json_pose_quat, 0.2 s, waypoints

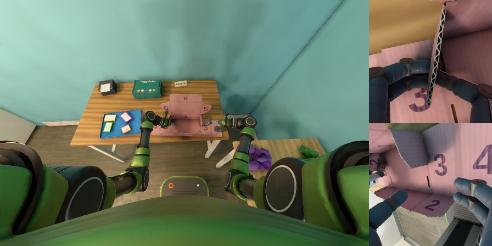R 494 -190 83, 20 60 -77, -10 -77 -63, 64, tips 0 -41 140, 12 40 141, -12 40 141. L 567 119 8, 45 -16 -88, -34 -94 0, 0, tips 0 7 128, 12 -7 129, -12 -8 129. Base. Head 0 61. Camera 97 -1 848, 49 0 -87, 0 -100 0
{"right": {"position": [0.494, -0.190, 0.083], "rotation": [0.327, -0.939, 0.079, -0.077], "gripper": 0.064, "thumb": [0.000, -0.041, 0.140], "index": [0.012, 0.040, 0.141], "middle": [-0.012, 0.040, 0.141]}, "left": {"position": [0.567, 0.119, 0.008], "rotation": [0.041, 0.955, -0.167, 0.244], "gripper": 0.000, "thumb": [0.000, 0.007, 0.128], "index": [0.012, -0.007, 0.129], "middle": [-0.012, -0.008, 0.129]}, "base": [0.000, 0.000, 0.000], "head": [0.000, 1.060]}

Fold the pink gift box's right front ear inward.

{"right": {"position": [0.446, -0.194, 0.080], "rotation": [0.362, -0.923, 0.112, -0.063], "gripper": 0.070, "thumb": [0.000, -0.045, 0.145], "index": [0.012, 0.044, 0.146], "middle": [-0.012, 0.044, 0.146]}, "left": {"position": [0.567, 0.119, 0.000], "rotation": [0.045, 0.956, -0.165, 0.240], "thumb": [0.000, -0.001, 0.123], "index": [0.012, -0.001, 0.126], "middle": [-0.012, 0.000, 0.126]}, "head": [-0.003, 1.060]}
